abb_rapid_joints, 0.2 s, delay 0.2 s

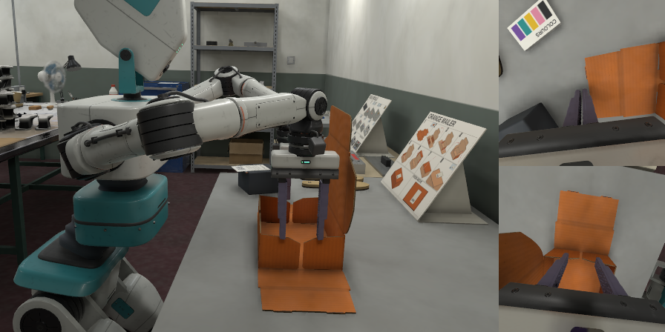R joints 112 45 -102 94 -74 93 -45, 481 -238 85, 1 0 -100, -100 -4 -1, 64. L joints 122 42 -124 102 -70 75 -127, 462 228 27, 1 2 -100, 4 -100 -2, 5. Torso joints 210. Base. Camera 418 -1122 421, -5 97 -22, 100 6 2
T_ROB_R: MoveAbsJ [112.2,45.3,-101.5,94.0,-74.3,93.0,-44.8], vmax, fine, tool0;
T_ROB_R: g_MoveTo 64.2;
T_ROB_L: MoveAbsJ [122.4,41.6,-124.3,102.0,-69.7,75.3,-127.3], vmax, fine, tool0;
T_ROB_L: g_MoveTo 4.6;
Set_torso [209.9];
Set_base [0.0,0.0,0.0];

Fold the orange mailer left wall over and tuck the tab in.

T_ROB_R: MoveAbsJ [110.2,44.8,-102.7,93.3,-75.0,91.6,-45.4], vmax, fine, tool0;
T_ROB_R: g_MoveTo 67.5;
T_ROB_L: MoveAbsJ [121.7,40.8,-124.1,100.7,-69.4,75.3,-127.9], vmax, fine, tool0;
T_ROB_L: g_MoveTo 7.3;
Set_torso [208.6];
Set_base [-0.2,-0.1,0.0];
